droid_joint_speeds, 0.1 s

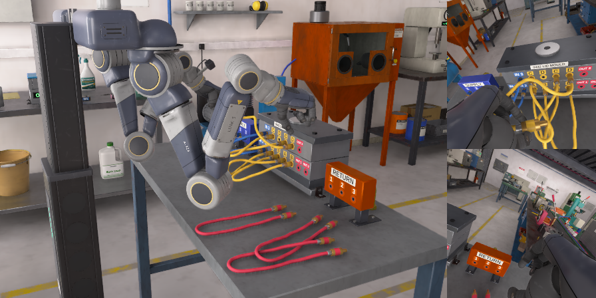R joints 44 29 10 129 46 -111 -6, 397 -351 1167, 37 20 -91, 92 -17 34, 20, tips 15 23 125, 15 71 126, 6 43 74, -10 40 66, -21 40 59. L joints -69 28 54 132 -28 -101 22, 416 97 1090, 14 -32 -94, -92 -39 -1, 3, tips 14 -34 124, 16 -60 125, 7 -45 63, -10 -42 56, -22 -42 51. Torso joints 680. Base. Camera -255 -1199 1445, 44 84 -31, 89 -46 0

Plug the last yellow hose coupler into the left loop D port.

[0.00, 0.01, 0.00, 0.00, 0.00, -0.01, 0.00, 0.80, 0.000, 0.000, 0.000, 0.000, 0.000, 0.000, 0.000, 0.000, 0.000, 0.000, 0.000, 0.000, 0.000, 0.000, 0.000, -0.04, 0.32, -0.14, -0.73, -1.12, 0.52, 1.35, 1.00, 0.000, 0.000, 0.000, 0.000, 0.000, 0.000, 0.000, 0.000, 0.000, 0.000, 0.000, 0.000, 0.000, 0.000, 0.000, -0.001, 0.000, 0.000, 0.00]
